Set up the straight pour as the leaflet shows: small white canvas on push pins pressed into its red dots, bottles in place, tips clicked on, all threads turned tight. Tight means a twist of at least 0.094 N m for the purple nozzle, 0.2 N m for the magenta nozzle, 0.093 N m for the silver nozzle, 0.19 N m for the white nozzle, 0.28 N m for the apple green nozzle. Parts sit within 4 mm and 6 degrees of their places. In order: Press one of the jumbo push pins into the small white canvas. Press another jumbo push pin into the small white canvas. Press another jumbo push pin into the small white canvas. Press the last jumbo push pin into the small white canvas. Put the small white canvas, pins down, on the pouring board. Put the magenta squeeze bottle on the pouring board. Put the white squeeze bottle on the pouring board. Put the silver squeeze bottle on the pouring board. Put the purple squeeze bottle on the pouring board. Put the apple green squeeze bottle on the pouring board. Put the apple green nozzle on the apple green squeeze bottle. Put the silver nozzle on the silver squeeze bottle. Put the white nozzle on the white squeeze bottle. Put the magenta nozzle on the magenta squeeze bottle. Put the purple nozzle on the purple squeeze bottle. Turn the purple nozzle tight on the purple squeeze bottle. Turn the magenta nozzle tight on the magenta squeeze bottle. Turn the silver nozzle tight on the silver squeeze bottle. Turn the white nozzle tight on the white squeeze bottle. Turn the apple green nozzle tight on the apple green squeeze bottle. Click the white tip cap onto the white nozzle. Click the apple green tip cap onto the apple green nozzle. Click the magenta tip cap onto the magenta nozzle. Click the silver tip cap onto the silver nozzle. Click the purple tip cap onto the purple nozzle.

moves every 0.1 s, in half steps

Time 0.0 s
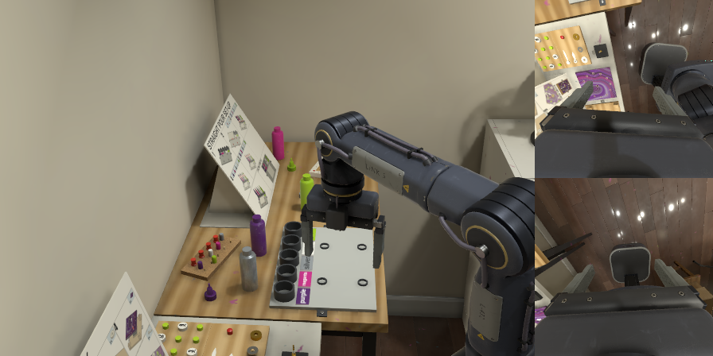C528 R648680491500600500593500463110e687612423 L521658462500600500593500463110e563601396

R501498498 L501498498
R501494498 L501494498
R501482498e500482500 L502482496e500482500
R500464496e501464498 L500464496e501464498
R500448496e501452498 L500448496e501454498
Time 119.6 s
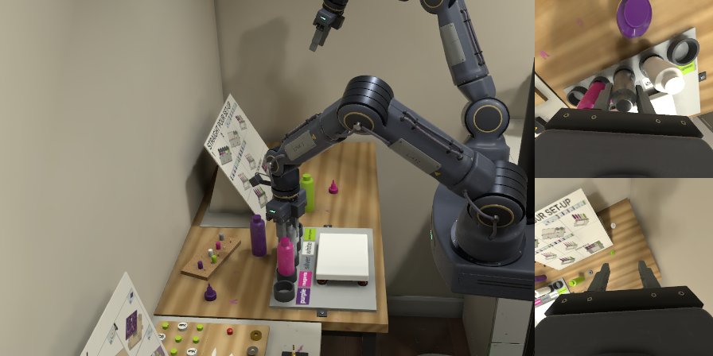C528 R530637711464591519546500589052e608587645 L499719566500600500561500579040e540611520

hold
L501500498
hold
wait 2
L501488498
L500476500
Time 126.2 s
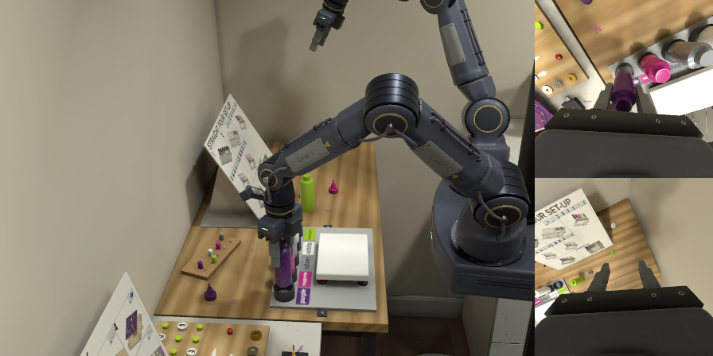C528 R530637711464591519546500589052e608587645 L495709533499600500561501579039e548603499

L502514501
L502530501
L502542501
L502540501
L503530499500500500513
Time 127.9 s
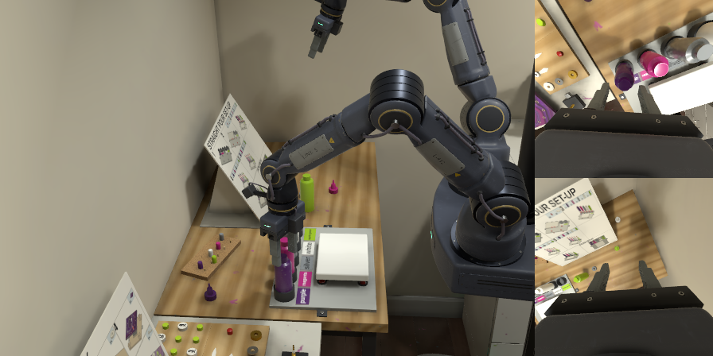C528 R529640703467593517546500589053e608586641 L496707532499600500561501579052e551600498

R484574415493500487500 L562474442
R485578413493500487500 L575492431
R486578416494500490500 L579502429
R486578416494500490500 L575508431
R488576416492500489500 L566512440
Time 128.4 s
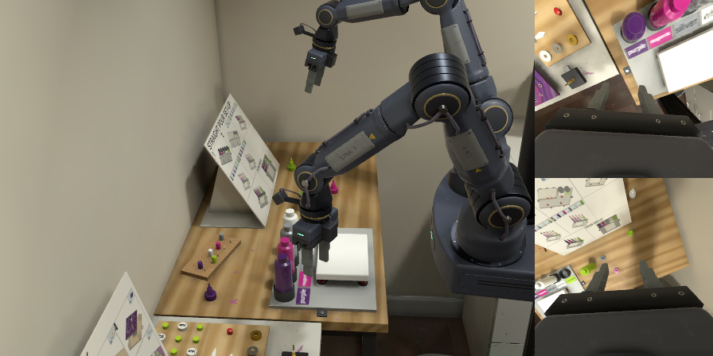C528 R525660681477596512547500588056e604585636 L513703517499600500561501579052e567592489

R486578416493500487500 L548510456
R485576417493500487500 L531508471
R485576417493500487500 L516504488
R485576417492500489500 L507500495
R486576416494500490500
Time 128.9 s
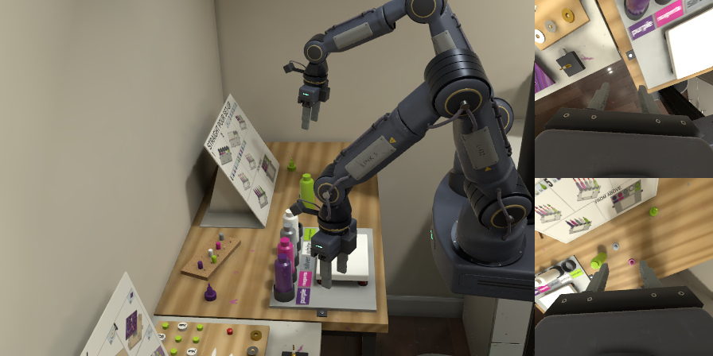C528 R520682658489599506547500588056e593589630 L522706508499600500561500579052e572590486

R487576418494500490500
R488576416492500489500 L502498501
R488574421492500489500
R490566438496500491500
R493558453497500494500
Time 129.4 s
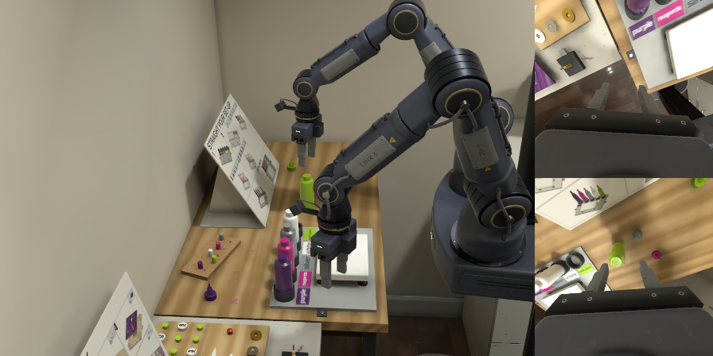C528 R517701638499600501547500588056e579597623 L522705508500600500561500579052e572590486

R498540474
R499524488
hold
hold
hold
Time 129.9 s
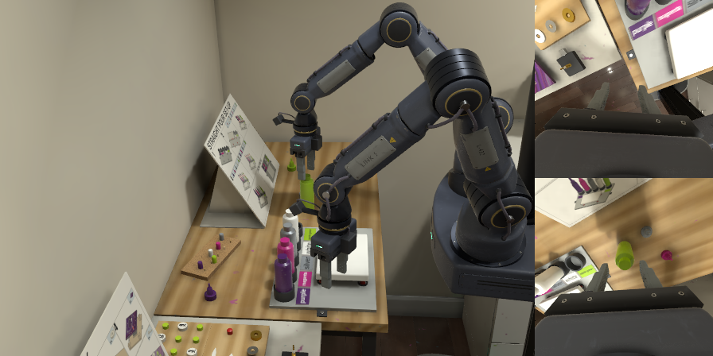C528 R516708634500600500547500588056e576600621 L522705508500600500561500579052e572590486

hold
hold
hold
R503500504
hold
R503500504
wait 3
R502508501
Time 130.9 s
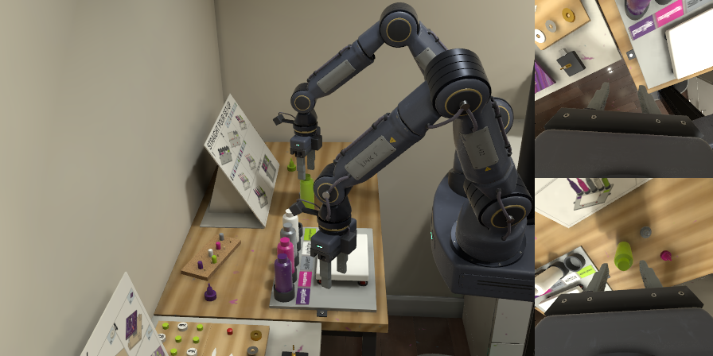C528 R516708635500600500547500588056e576600622 L522705508500600500561500579052e572590486

R502520501
R504538500498498499500
R504546500
R503548499
R502540501
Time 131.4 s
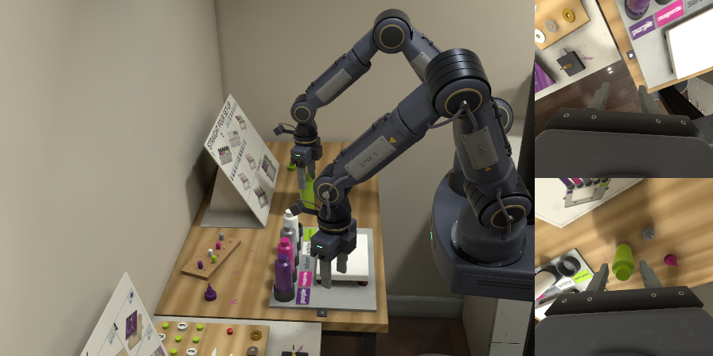C528 R516717635500600499546500589056e571604623 L522705508500600500561500579052e572590486

R503526499
R503516499
R502506501
R502502501
hold
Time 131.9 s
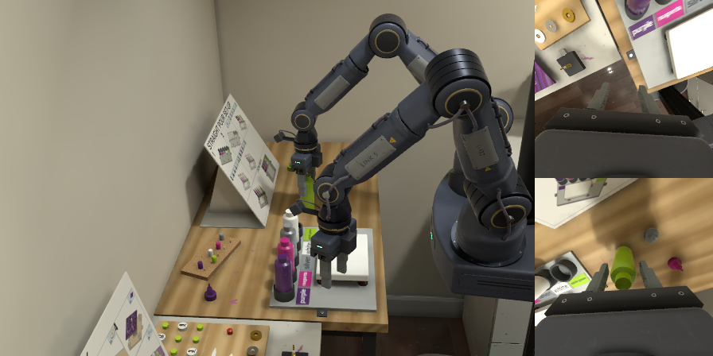C528 R516722635500600499546500589056e569606623 L522705508500600500561500579052e572590486

R502498501500500500460
R502498501500500500460
R502500501500500500460
R502500501500500500460
R502500501500500500460
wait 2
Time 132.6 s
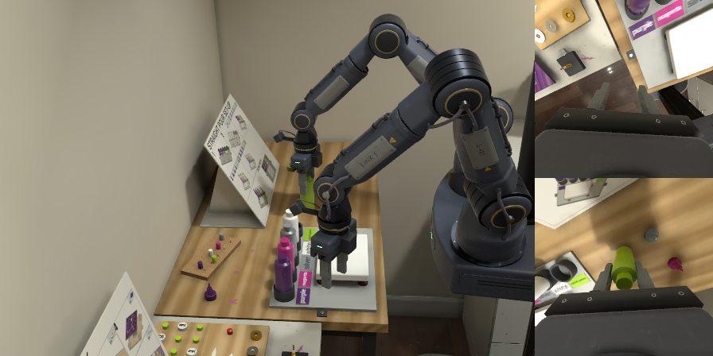C528 R516722635501600499546500589039e569607623 L522705508500600500561500579052e572590486

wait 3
R504492502
R503484499
R499472488502502501500e508488481
R493464474502506501500e508486472
R483460450500510500500e506488463
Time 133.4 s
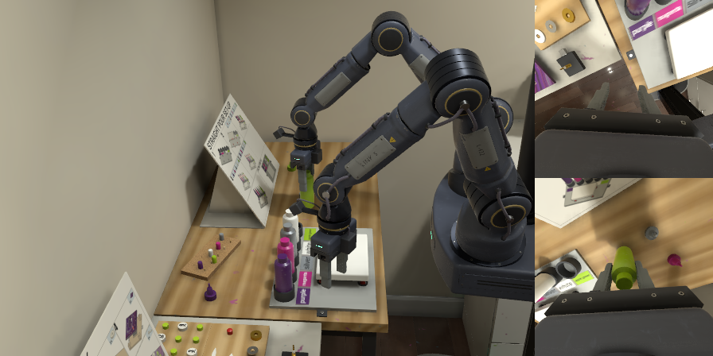C528 R515717632500600500548500588039e571604620 L522705508500600500561500579052e572590486

R477462431500512500500e501494455
R473466415500516500500e498498444
R470470407500518500500e495504441
R469474404500518500500e493510440
R471478410500516500500e493514444
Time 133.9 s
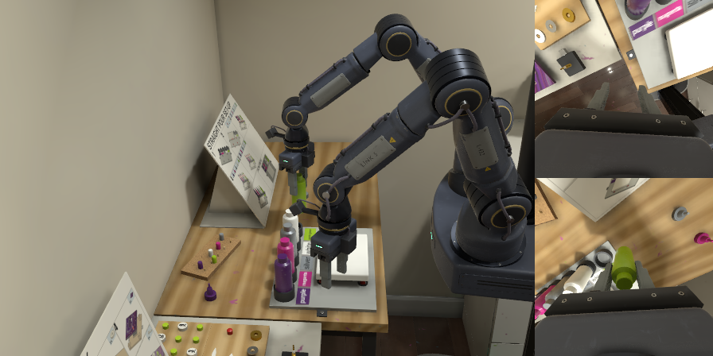C528 R509709614501600500559499581039e571604606 L522705508500600500561500579052e572590486

R477488429499512502500
R482498448499510502500
R492506473
R498508490
R501506498
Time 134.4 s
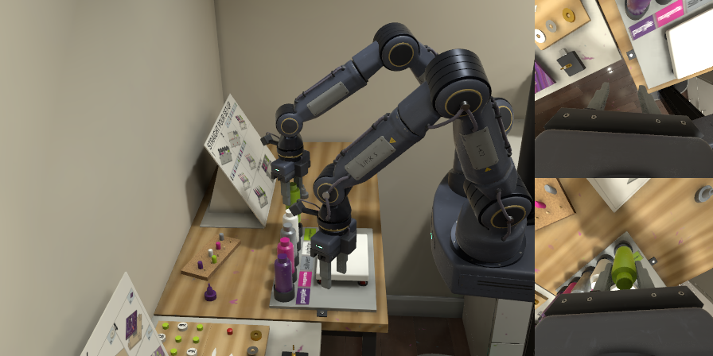C528 R504709599500600500565500576039e570607599 L522705508500600500561500579052e572590486

hold
hold
hold
R502504501
R502514501
R504530502
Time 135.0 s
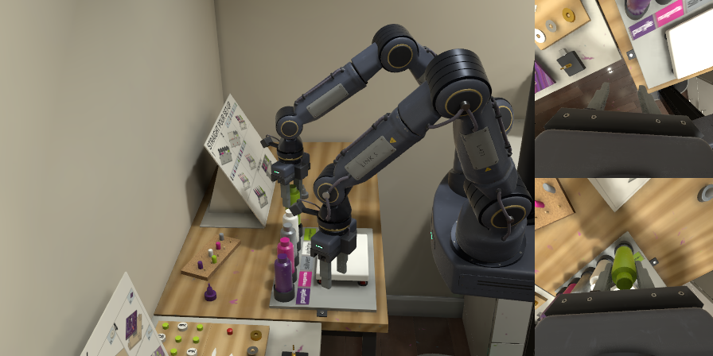C528 R504710599500600500565500576039e569608599 L522705508500600500561500579052e572590486

R504542502
R502538501
R502530501498500499513
R502514501
R504504502
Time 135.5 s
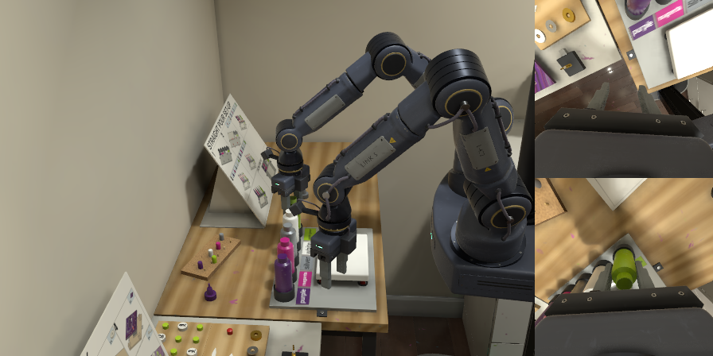C528 R504719599501600500565500576039e565612599 L522705508500600500561500579052e572590486

hold
hold
hold
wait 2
R502490501
R502480501
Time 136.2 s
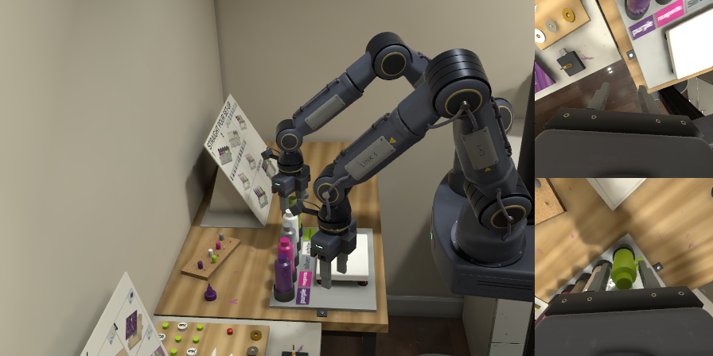C528 R504719599501600500565500576052e565612599 L522705508500600500561500579052e572590486

R502458501502498501500
R502440505502494501490
R498428517499488502500
R492432532497482501500
R483450557500476500500
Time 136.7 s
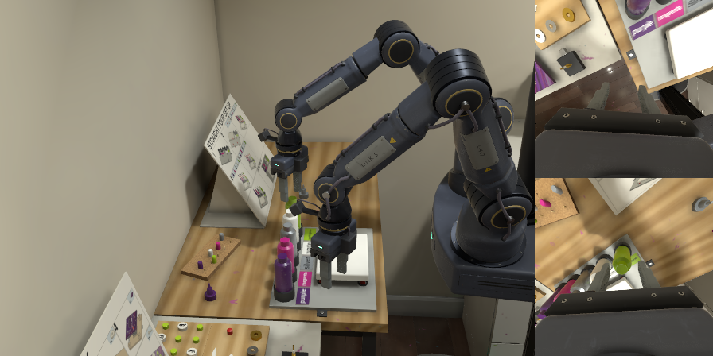C528 R503704602500600500559501581044e570605602 L522705508500600500561500579052e572590486

R477474578501472498500
R469488597500468500500
R469496606500466500500
R474498609500466500500
R480500607500466500500
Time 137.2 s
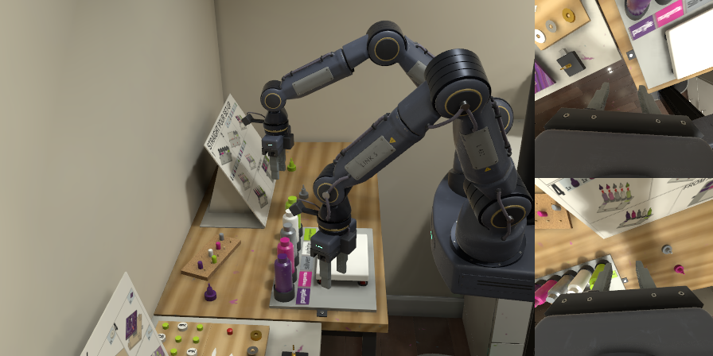C528 R495701626501600500534500594042e566610617 L522705508500600500561500579052e572590486

R490500608499466502500
R499500608499466502500
R508498613500464500500
R512500610500464500500
R514506609502466501500
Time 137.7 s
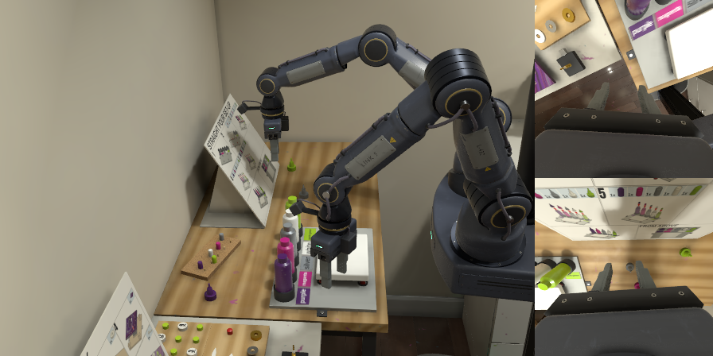C528 R494701654501600499503501600042e565615634 L522705508500600500561500579052e572590486

R519516605501468503500
R524528599500468500500e501532550
R530538597500468500500
R533546592500468500500
R534548590501470503500
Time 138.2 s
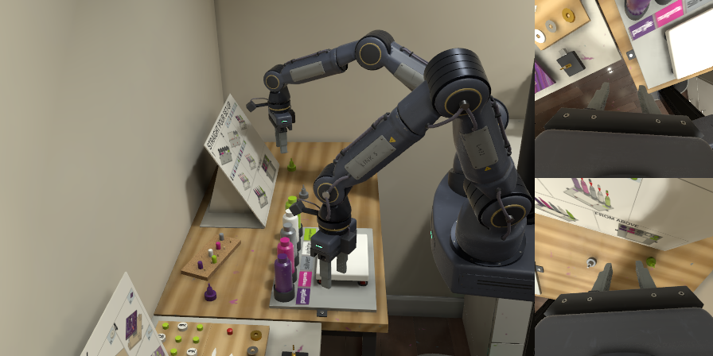C528 R499708677501600499477501597042e566623648 L522705508500600500561500579052e572590486

R533550588502470501500
R531550582500472500500
R526548566500478500500
R521542550500484500500
R513530527502490501500
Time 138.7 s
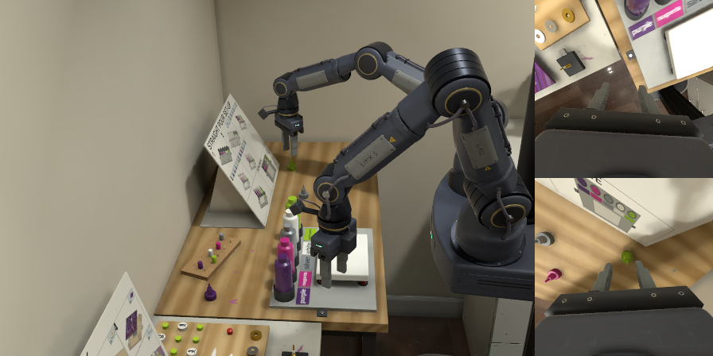C528 R507721698501600499455501589042e568635659 L522705509500600500561501579052e572590486

R505520512
R502508501
hold
hold
hold
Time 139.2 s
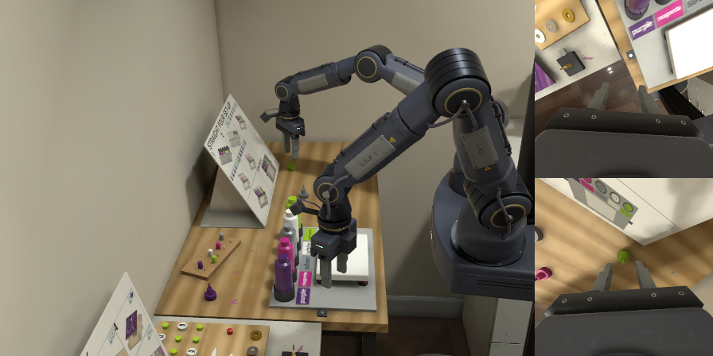C528 R507725700501600500452500588042e568636660 L522705508500600500561501579052e572590486

hold
hold
hold
R502498496
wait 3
R503508499
R503520499
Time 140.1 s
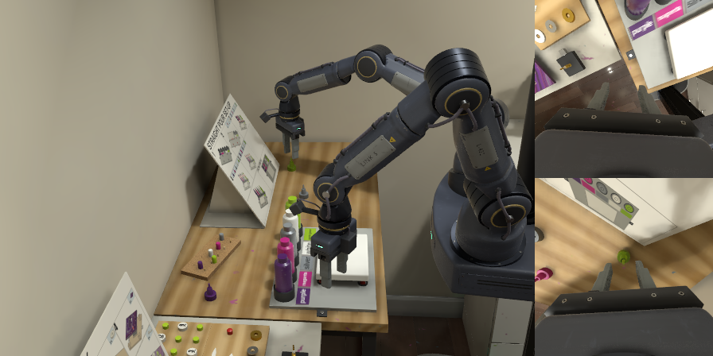C528 R507725700501600500452500588042e568636660 L522705508500600500561501579052e572590486

R501536498499498502500
R501542498
R503542499
R503534499
R501524498
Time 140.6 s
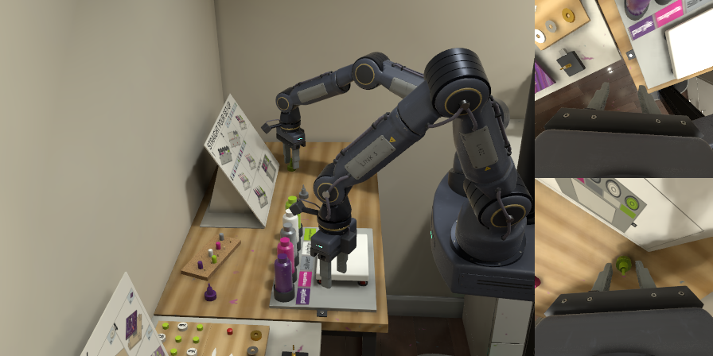C528 R507735700500600500452500588042e567642661 L522705508500600500561501579052e572590486

R501514498
hold
R503502499
hold
R503500499500500500460
R503498499500500500460
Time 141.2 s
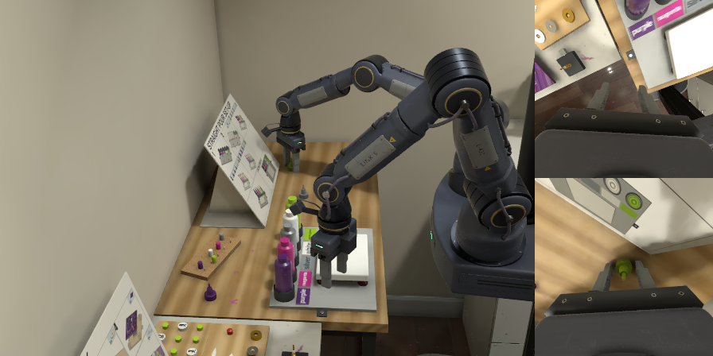C528 R507737700500600500452500588042e566644661 L522705508500600500561501579052e572590486

R503498499500500500460
R502498501502500501465
hold
R501498498500500500500
hold
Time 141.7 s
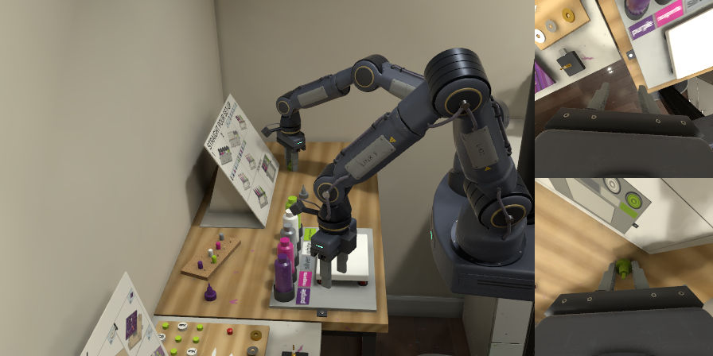C528 R507737700500600500452500588028e566644661 L522705508500600500561501579052e572590486

hold
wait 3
R503492499
R503482499500498500500
R501470489500492500500
R500462475500482500500
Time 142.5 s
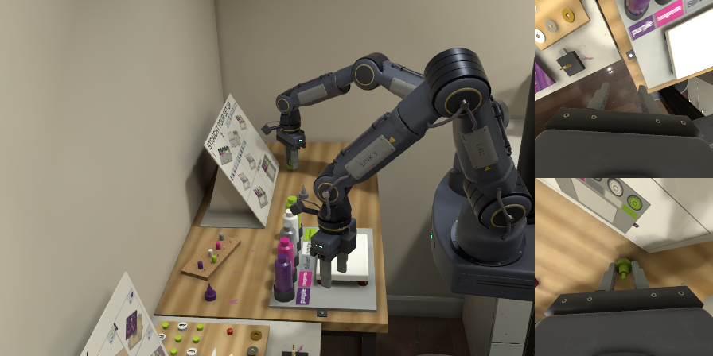C528 R507734699500600500450500586028e567641661 L522705508500600500561501579052e572590486

R499460450500466500500
R500460428500450500500
R499462409500438500500
R497462399500430500500
R497464394500424500500
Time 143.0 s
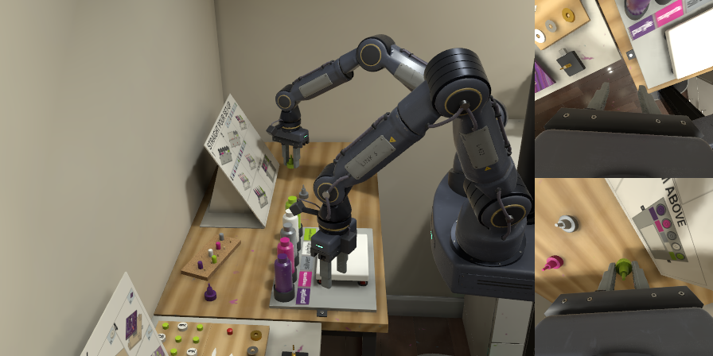C528 R507725681500600500417500555028e569625654 L522705508500600500561500579052e572590486

R497464394500424500500
R496466396500426500500
R498466397498426499500e504464463
R498464393498424499500e504466463
R499464395500426500500
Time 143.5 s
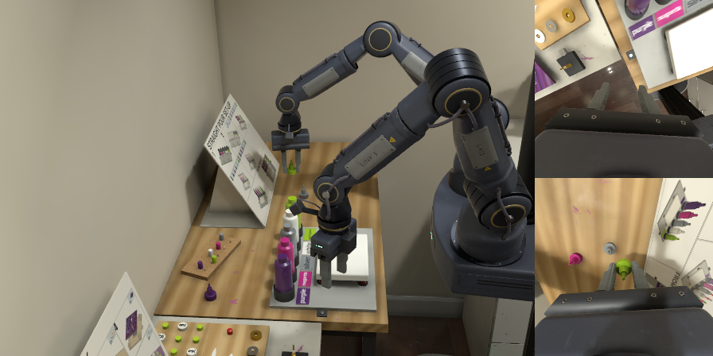C528 R506716654500600500400500491028e571614645 L522705508500600500561500579052e572590486

R497464394500424500500
R497464394500424500500
R497466399498426499500
R499466400498428499500
R497466399499428502500
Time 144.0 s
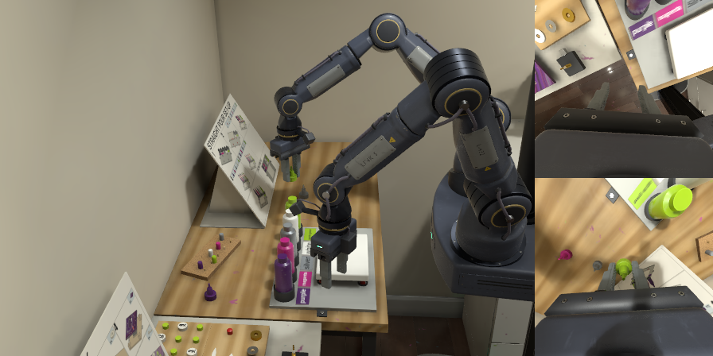C528 R505707627501600500428501431028e571609638 L522705508500600500561500579052e572590486

R498466397499428502500
R498468402500430500500
R499474409500434500500
R499484425498446499500
R500496445498460499500
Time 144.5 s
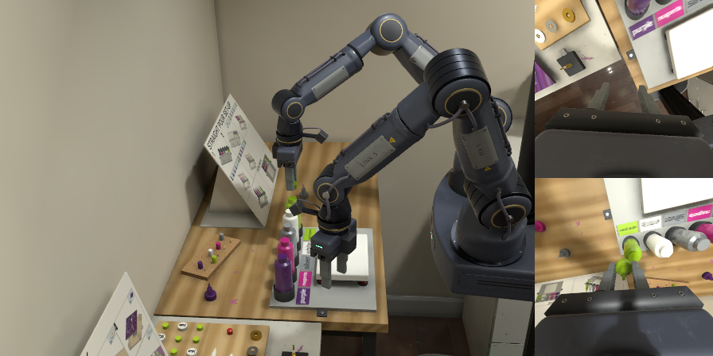C528 R504701603500600500479500402028e569608631 L522705508500600500561500579052e572590486

R502506471500478500500
R502508488499490502500
R502506496
hold
hold
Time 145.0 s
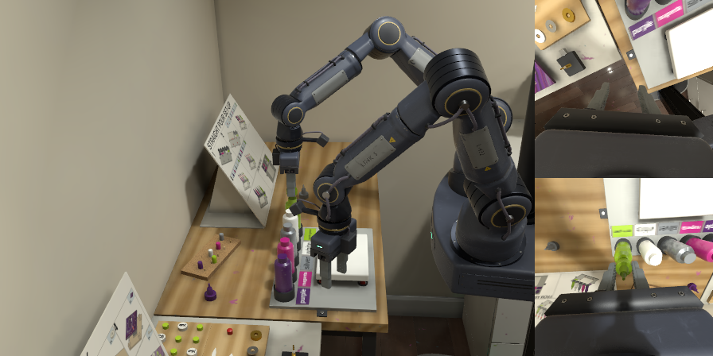C528 R504702599500600500490500401028e568610629 L522705508500600500561500579052e572590486

hold
hold
hold
R503500504
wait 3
R504504500
R504510500
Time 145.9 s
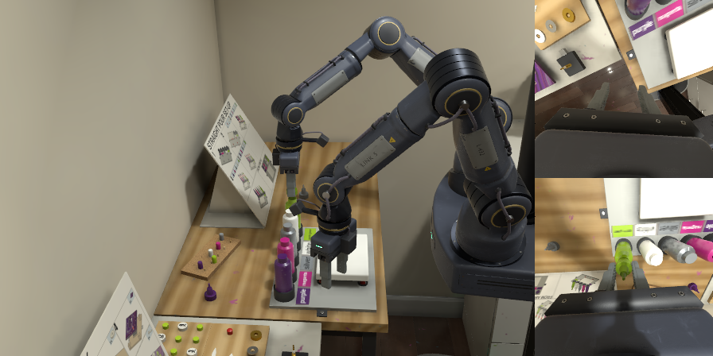C528 R504703599500600500490500401028e568610630 L522705508500600500561500579052e572590486

R504520502
R504526502500504500500
R504524502500520500500
R502518501500542500500
R502510501500570500500
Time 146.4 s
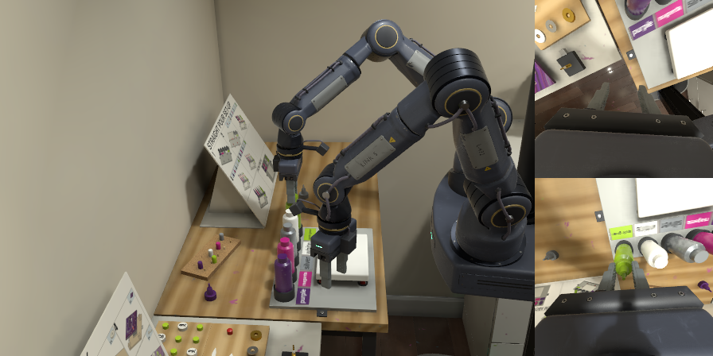C528 R504708599500600500475500403028e566611629 L522705508500600500561500579052e572590486

R502510501500594500500
R504510502500608500500
R504510502500612500500e502490462
R504510502500610500500
R504510502500612500500
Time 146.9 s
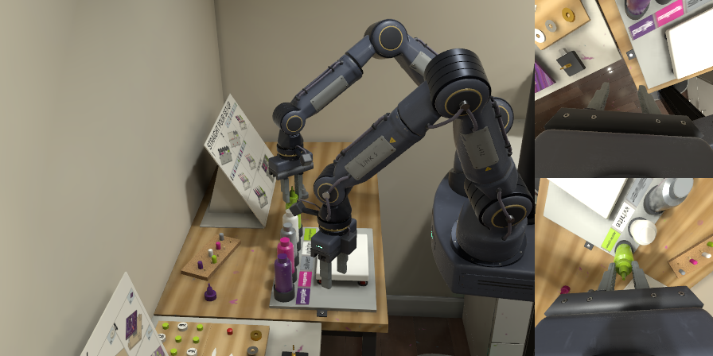C528 R504708599500600500413500451028e567608621 L522705508500600500561500579052e572590486

R504510502500610500500
R504510502500610500500
R504510502500610500500
R504510502500612500500
R504510502500612500500
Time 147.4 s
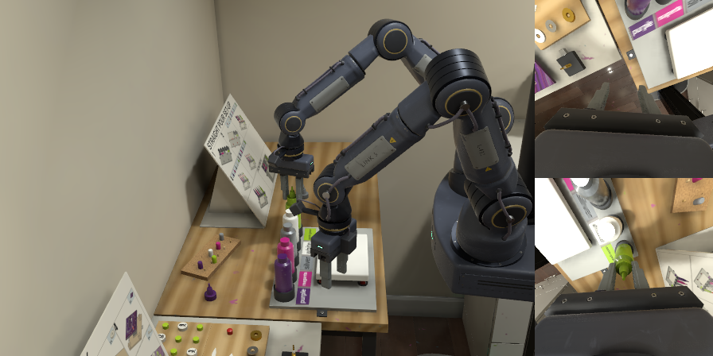C528 R504708599500600499415500552028e569606613 L522705508500600500561500579052e572590486

R504510500501612498500
R504510500501612498500e500504453
R504510502501612498500
R504510502500612500500
R504510502500610500500
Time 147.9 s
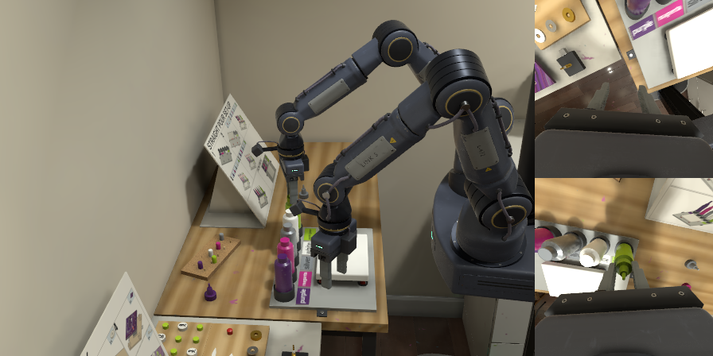C528 R504708599500600500487500599028e570606602 L522705508500600500561500579052e572590486

R504510502501610498500
R504510502501612498500
R504510502500612500500
R504510502500612500500
R504510502500612500500e497518455
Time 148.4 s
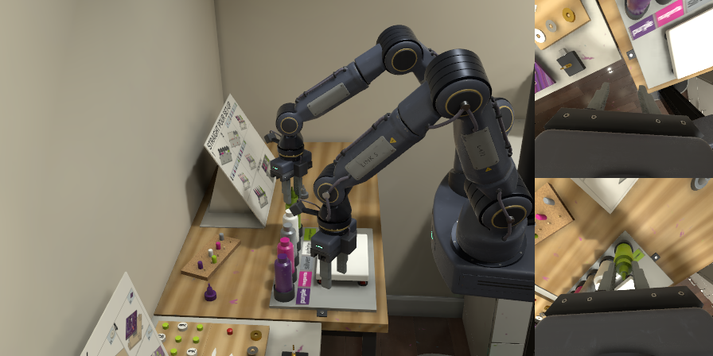C528 R504708599500600500581500559028e570607593 L522705508500600500561500579052e572590486

R504510502500610500500e497520455
R504510502500612500500e497522458
R504508502500610500500e497522462
R504506502500608500500e498522465
R504502502500604500500
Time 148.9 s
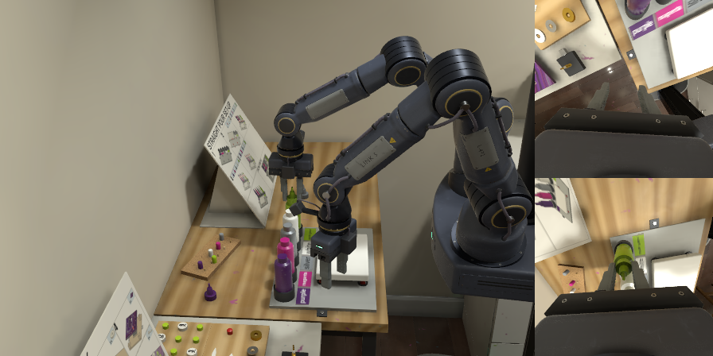C528 R504708599500600500597500476028e571611583 L522705508500600500561500579052e572590486

R504500502500584500500
R504498502500558500511
R504498502500530500500
hold
hold
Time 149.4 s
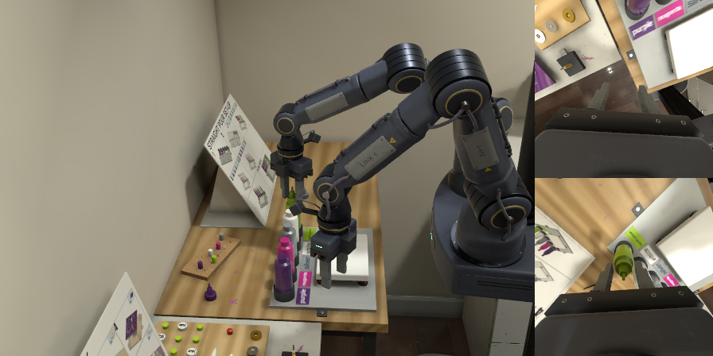C528 R504708599500600500570500429039e571613579 L522705508500600500561500579052e572590486

R502500501
hold
hold
hold
R502490501
R504478502500496500500
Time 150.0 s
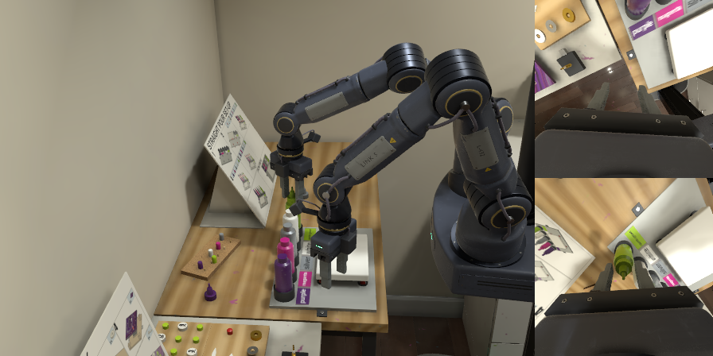C528 R504708599500600500570500429039e571613579 L522705508500600500561500579052e572590486

R503462506500486500500
R505452516500472500503
R509454539498450499500
R514464559498428499500
R518482577499414502500e502470560
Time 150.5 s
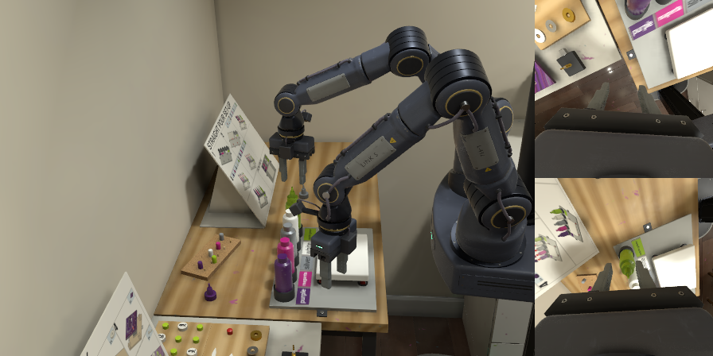C528 R506697608500600500593500464042e574606587 L522705508500600500561500579052e572590486

R520492585499406502500
R522500591500402500500
R521502593500400500500
R520510590500402500500
R519522587500404500500
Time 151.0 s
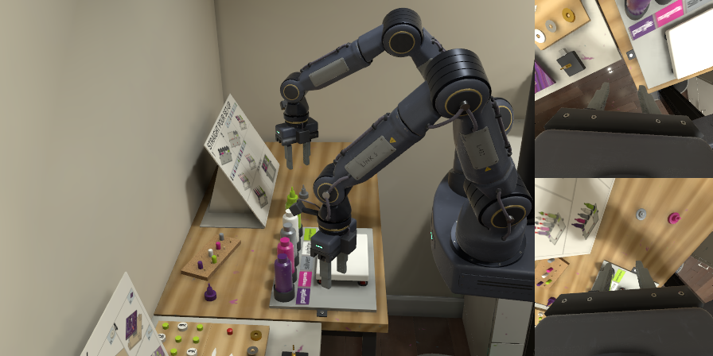C528 R510698631500600500588500547042e574600606 L522705508500600500561500579052e572590486

R519544580500408500500
R519564576500410500500
R517576570499414502500
R515580565499420502500
R514574555500434500500
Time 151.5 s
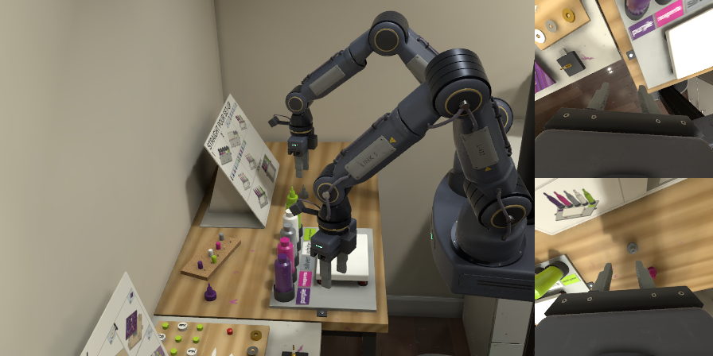C528 R514716649500600499532501595042e570606626 L522705508500600500561500579052e572590486

R511564540500450500500
R506544523500470500500
R504524509
R504510502
R503504499502500501500
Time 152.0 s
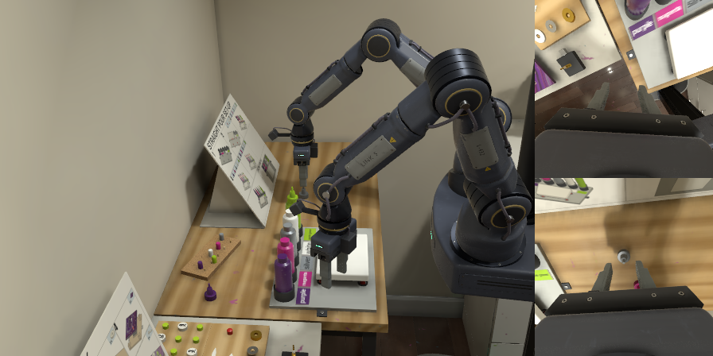C528 R515725653501600499514501599042e567612632 L522705508500600500561500579052e572590486

R502500501
hold
hold
R502506501
R500518500499500502500e488514496
R500534500e483522498
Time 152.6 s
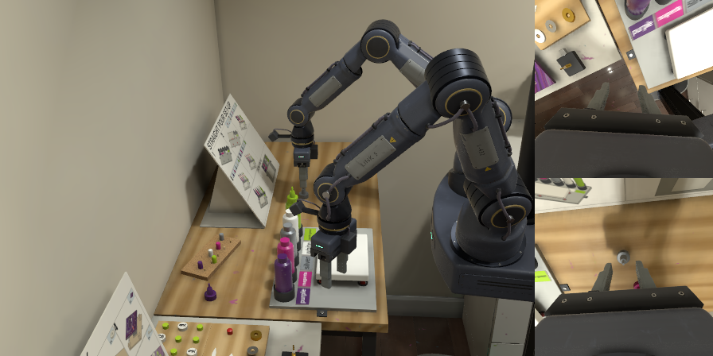C528 R515726653501600500514500599042e566613632 L522705508500600500561500579052e572590486

R500542500
R502542501
R501536498
R501524498
R503514499
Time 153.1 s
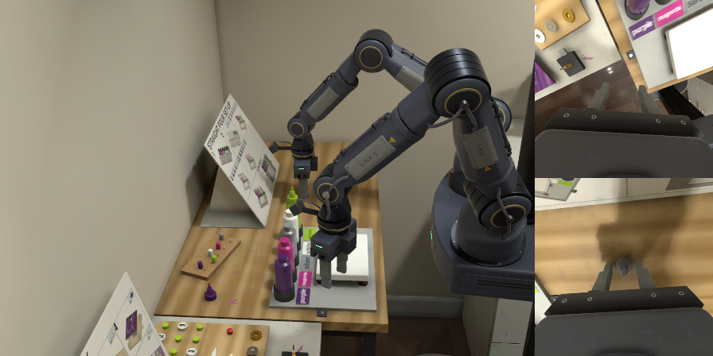C528 R514736653500600500513500599042e562619632 L522705508500600500561500579052e572590486

R502504501
hold
R502500501500500500460
R502500501500500500460
R502500501500500500460
